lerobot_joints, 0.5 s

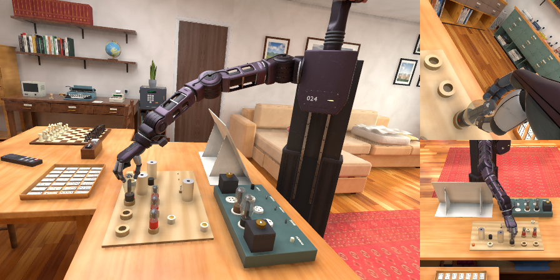R joints 71 52 -111 41 93 -22 26, 584 -512 906, 0 1 -100, 90 -44 0, 26, tips 12 19 104, 20 57 105, 5 58 105, -8 34 49, -18 34 44. Torso joints 789. Base. Camera 1074 27 1259, -85 -44 -28, -48 88 8
{"j1.pos": 70.9, "j2.pos": 51.6, "j3.pos": -111.0, "j4.pos": 40.7, "j5.pos": 93.2, "j6.pos": -21.9, "j7.pos": 25.6, "grip.pos": 32, "thumb_x.pos": 12.5, "thumb_y.pos": 19.2, "thumb_z.pos": 104.4, "index_x.pos": 19.9, "index_y.pos": 57.5, "index_z.pos": 105.3, "middle_x.pos": 5.1, "middle_y.pos": 58.5, "middle_z.pos": 105.1, "ring_x.pos": -8.1, "ring_y.pos": 33.9, "ring_z.pos": 48.6, "little_x.pos": -18.1, "little_y.pos": 33.9, "little_z.pos": 43.9, "t1.pos": 789.3, "forward.pos": 0.0, "left.pos": 0.0, "turn_left.pos": 0.0}

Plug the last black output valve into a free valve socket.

{"j1.pos": 73.1, "j2.pos": 53.0, "j3.pos": -112.5, "j4.pos": 43.8, "j5.pos": 90.1, "j6.pos": -22.5, "j7.pos": 29.2, "grip.pos": 14, "thumb_x.pos": 13.6, "thumb_y.pos": 38.2, "thumb_z.pos": 99.4, "index_x.pos": 18.6, "index_y.pos": 47.8, "index_z.pos": 102.5, "middle_x.pos": 5.1, "middle_y.pos": 49.8, "middle_z.pos": 102.2, "ring_x.pos": -8.1, "ring_y.pos": 35.6, "ring_z.pos": 47.2, "little_x.pos": -18.2, "little_y.pos": 35.6, "little_z.pos": 42.6, "t1.pos": 789.4, "forward.pos": 0.0, "left.pos": 0.1, "turn_left.pos": 0.0}
